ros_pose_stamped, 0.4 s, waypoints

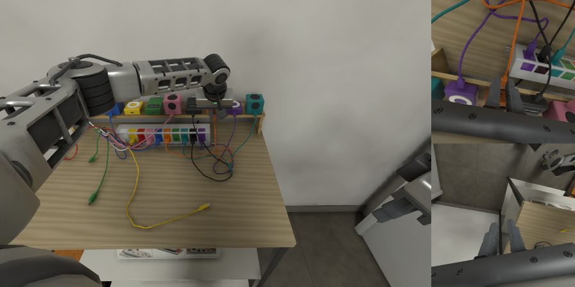R 392 -167 194, 11 14 -98, -78 63 0, 19. L 624 276 125, 33 17 -93, -43 90 1, 11. Base. Head 25 42. Camera 116 35 503, 67 31 -67, 42 -91 0
right_pose: {position: {x: 0.3923, y: -0.1673, z: 0.1939}, orientation: {x: -0.430, y: 0.898, z: 0.038, w: 0.080}}
right_gripper: {position: 0.0188}
left_pose: {position: {x: 0.6241, y: 0.2760, z: 0.1247}, orientation: {x: -0.218, y: 0.957, z: 0.047, w: 0.185}}
left_gripper: {position: 0.0109}
base: {forward: 0.0000, left: 0.0000, turn_left: 0.000}
head: {pan: 0.435, tilt: 0.734}

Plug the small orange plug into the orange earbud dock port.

right_pose: {position: {x: 0.3921, y: -0.1671, z: 0.1939}, orientation: {x: -0.430, y: 0.898, z: 0.039, w: 0.080}}
left_pose: {position: {x: 0.6270, y: 0.2775, z: 0.1245}, orientation: {x: -0.219, y: 0.957, z: 0.047, w: 0.186}}
left_gripper: {position: 0.0000}
base: {forward: 0.0001, left: 0.0000, turn_left: 0.000}
